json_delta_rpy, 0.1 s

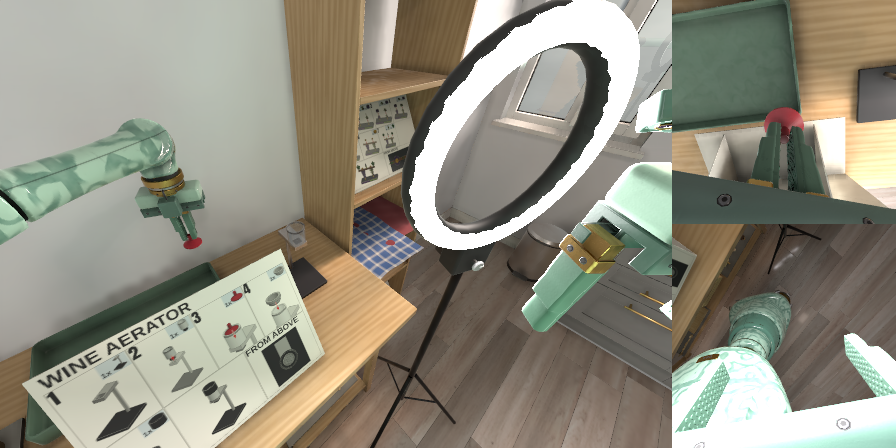R 238 -227 483, 0 0 -100, 0 -100 0, 110. L 568 334 285, -1 2 -100, 33 -94 -2, 9. Base. Camera 124 0 666, 78 -1 -62, -1 -100 0

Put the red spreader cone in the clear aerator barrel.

{"left": {"grip": 0.05}, "base": {"forward": 8.4, "left": -17.7, "turn_left": -2.8}}
